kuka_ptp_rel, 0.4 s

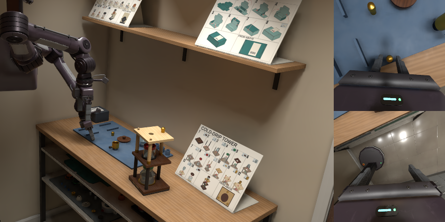R joints 31 129 -29 140 -68 26 124, 269 -396 415, 0 0 -100, 0 -100 0, 110. L joints 66 36 -118 82 -27 -25 120, 495 178 35, 34 -6 -94, -17 -98 0, 38. Torso joints 913. Base. Camera -167 -1895 997, 46 82 -33, 88 -46 10

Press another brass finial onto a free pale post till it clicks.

L: PTP_REL {A1 -0.58, A2 -0.53, A3 0.06, A4 -0.78, A5 0.26, A6 -0.28, A7 0.03}
